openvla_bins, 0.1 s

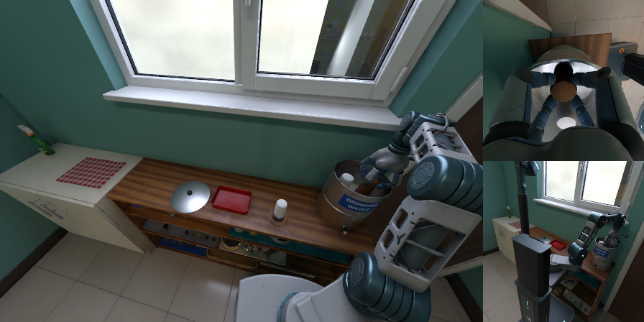R 544 80 670, 0 74 67, -89 31 -34, 43, tips 0 -31 156, 31 0 157, 0 31 157, -31 0 157. Base. Camera 768, 0 -74 -67

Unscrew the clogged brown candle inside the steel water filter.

128 128 128 128 119 120 45 128 120 131 141 128 134 128 141 135 115 128 135 128 128 128
